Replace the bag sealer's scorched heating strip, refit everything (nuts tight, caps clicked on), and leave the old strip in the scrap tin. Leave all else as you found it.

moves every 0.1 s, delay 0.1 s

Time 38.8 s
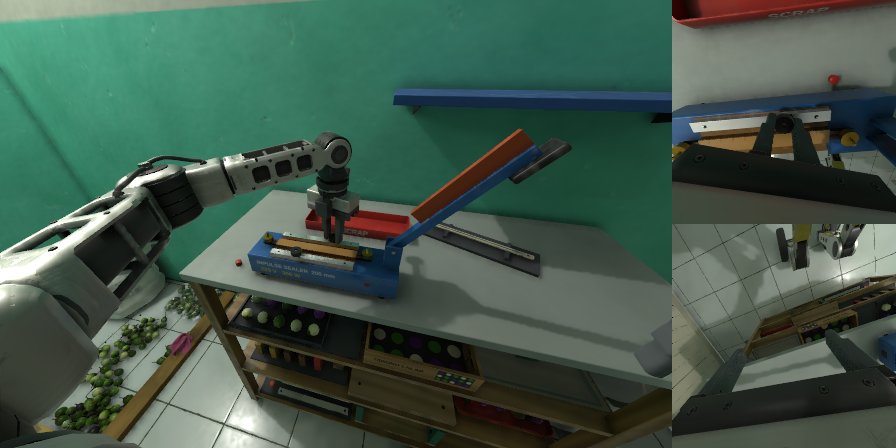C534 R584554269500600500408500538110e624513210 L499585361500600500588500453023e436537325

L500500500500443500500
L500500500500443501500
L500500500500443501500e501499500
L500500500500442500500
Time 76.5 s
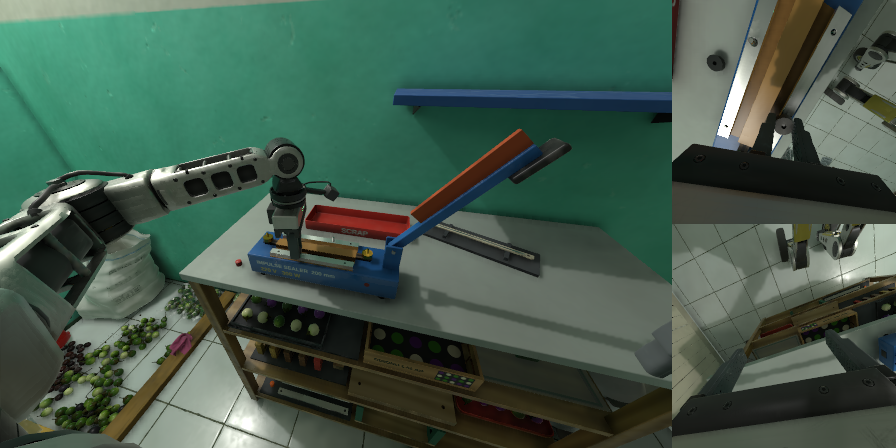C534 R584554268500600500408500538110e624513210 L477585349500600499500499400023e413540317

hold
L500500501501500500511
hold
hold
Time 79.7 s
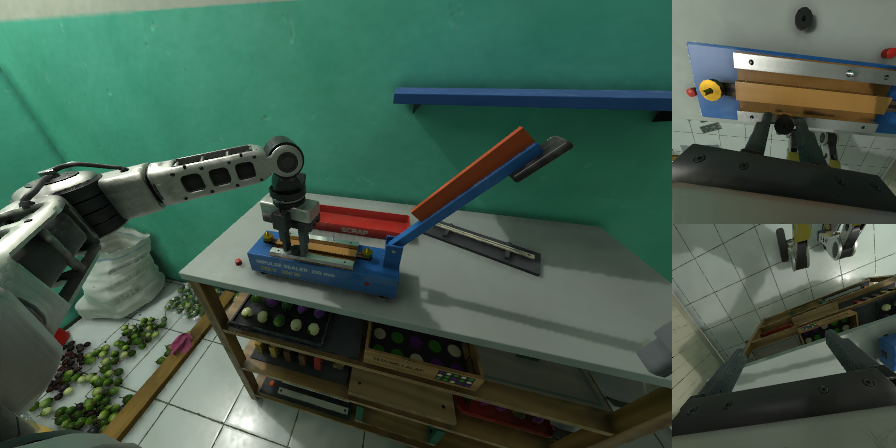C534 R584553268500600500408500538110e624513210 L477584349500600500589500454034e413537317

L500500500500522500500
L500500500500506500466
hold
hold
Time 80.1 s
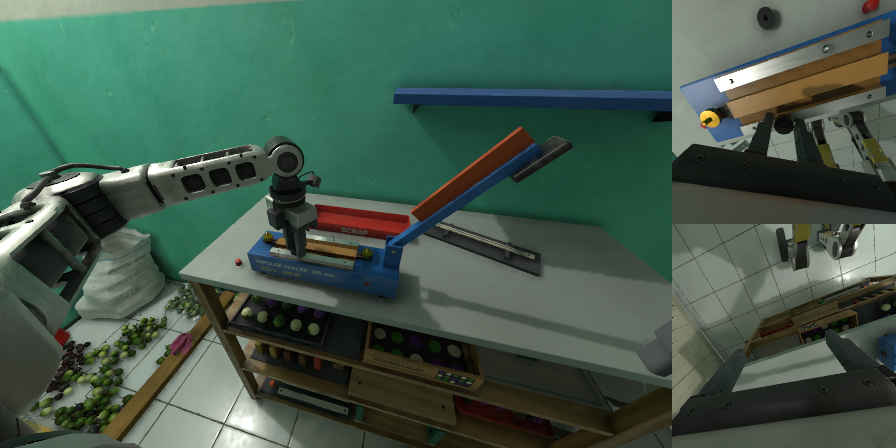C534 R584553268500600500408500538110e624513210 L477585349500600500571500429023e413537317

hold
L500500500500487500500
L500500500500465500500
L500500500500449500500
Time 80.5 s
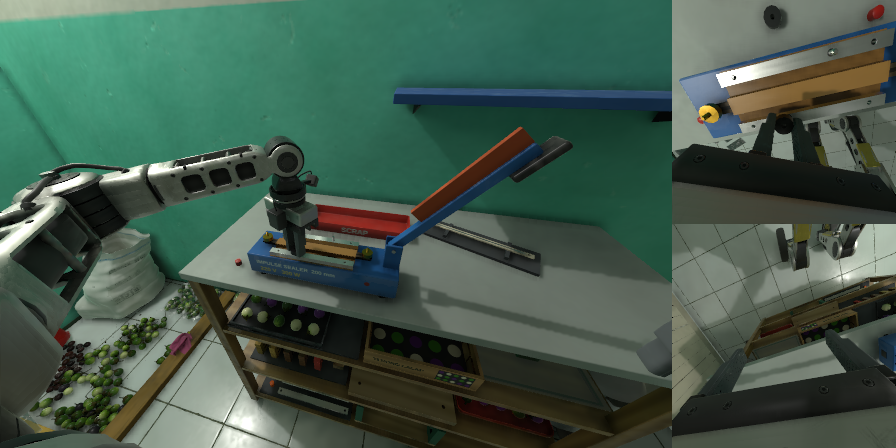C534 R584553268500600500408500538110e624513210 L477585349500600500580500440023e413537317

L500500500500444500500e500498500
L500500500500443500500
L500500500500442500500
L500500500500442500500
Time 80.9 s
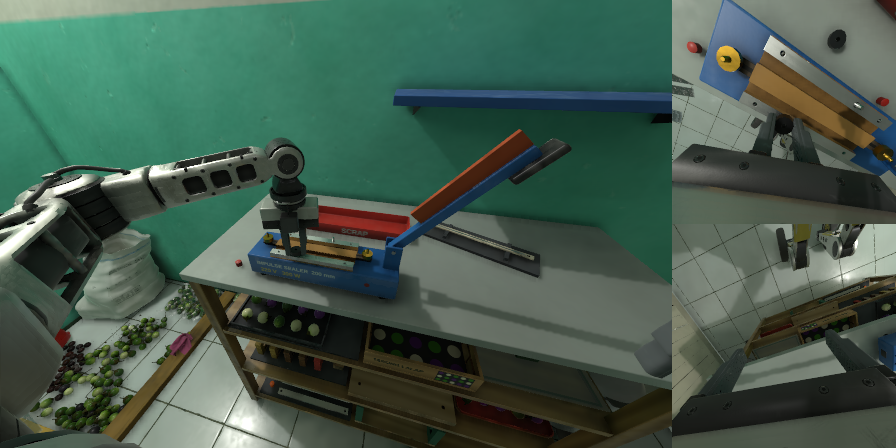C534 R584554269500600500408500538110e624513210 L477585349500600500598500518023e413538317

L500500500500443500500
L500500500500443500500e500499500
L500500500500443500500
L501500500500443500500
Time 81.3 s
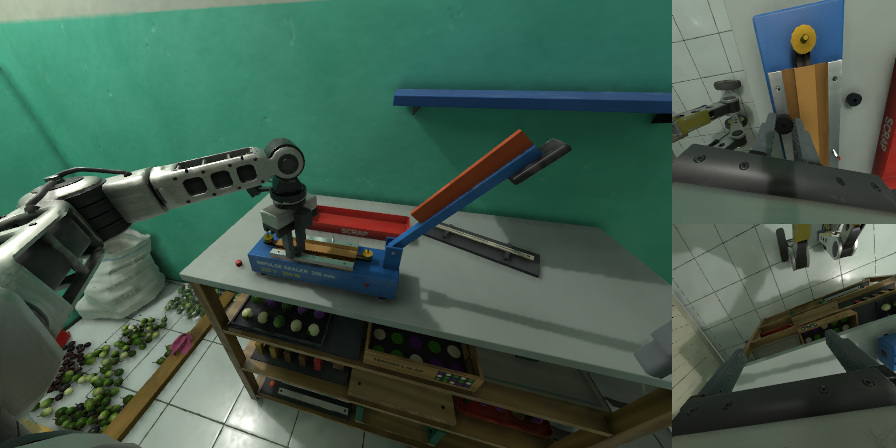C534 R584554269500600500408500538110e624513209 L477585349500600500552500586023e413539317

L501500500500442500500
L501500500500442500500e499498500
L501500501500443500500
L501500501500443500500
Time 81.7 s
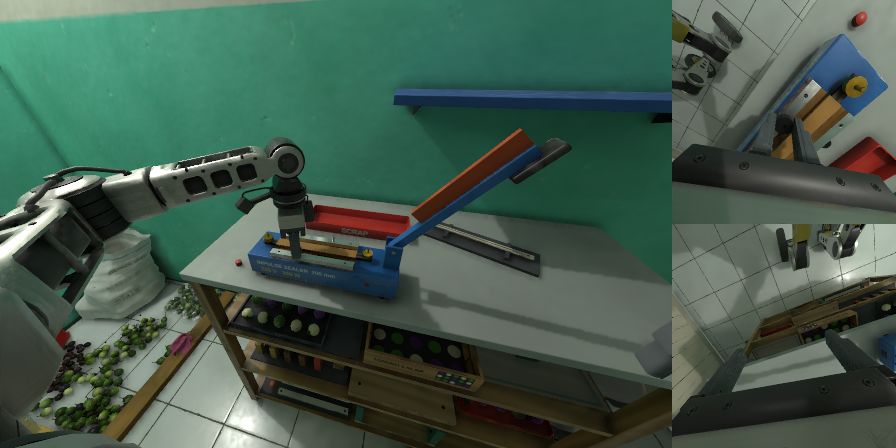C534 R584554268500600500408500538110e624513210 L477585349500600500470500595023e413538317

L501500501500442500500
L501500501500442500500
L501500501500443500500
L500500501500443500500e500498500
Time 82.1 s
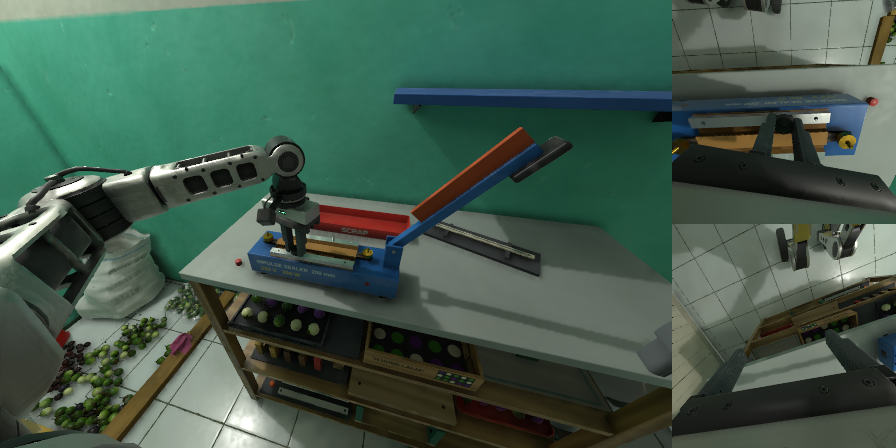C534 R584553268500600500408500538110e624513210 L477584349500600500409500541023e413539317

L500500501500442500500
L500500501500442500500
L500500501500443500500
L500500501500443500500
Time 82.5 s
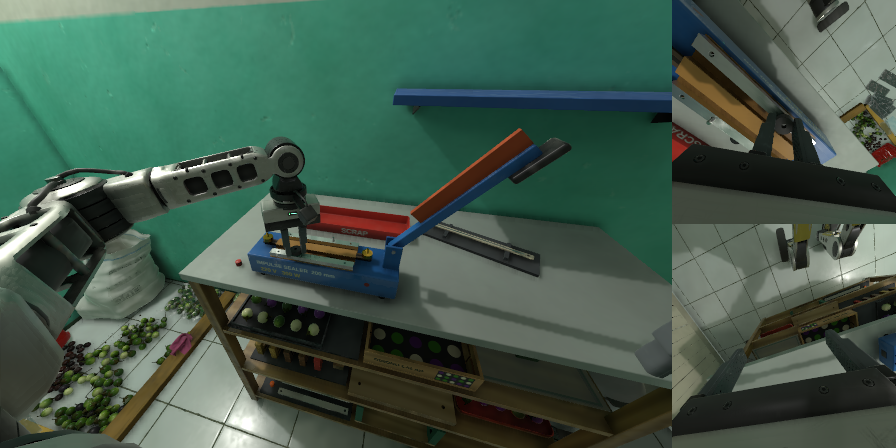C534 R584554269500600500408500538110e624513210 L477585349500600499409499459023e413539317

L500500501501442500500e498499499
L500500501501442500500
L500500501500443500500
L500500501500455500500
